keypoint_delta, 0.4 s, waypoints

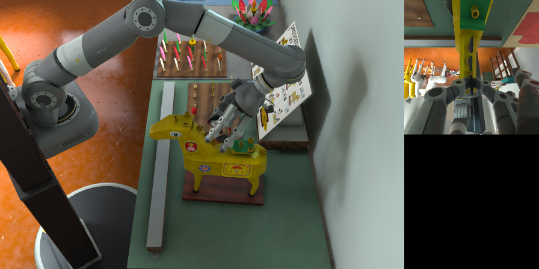R 34 888 779, -70 71 -9, 2 -11 -99, 0, tips 0 -12 175, 30 95 176, 0 7 177, -30 95 176. Base. Camera 1266, -1 78 63, 100 1 0

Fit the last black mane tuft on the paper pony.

R493505496500499506499500506t500519491i500500500m500471483r500500500 B500500500
